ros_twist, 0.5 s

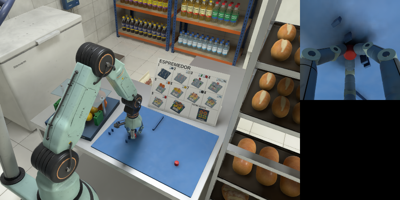R 394 -38 25, 0 0 -100, 89 45 0, 15, tips 0 -15 145, 13 8 146, -14 8 146. Base. Camera -308 -531 1022, 65 37 -66, 50 -87 1

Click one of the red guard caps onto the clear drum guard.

twist: {linear: {x: 0.008, y: 0.057, z: 0.131}, angular: {x: 0.00, y: 0.00, z: -0.02}}
gripper: {position: 0.001}
thumb: {thumb_x: 0.000, thumb_y: 0.002, thumb_z: -0.002}
index: {index_x: -0.004, index_y: -0.002, index_z: -0.002}
middle: {middle_x: 0.002, middle_y: -0.004, middle_z: -0.004}
cmd_vel: {linear: {x: 0.000, y: 0.000}, angular: {z: 0.000}}
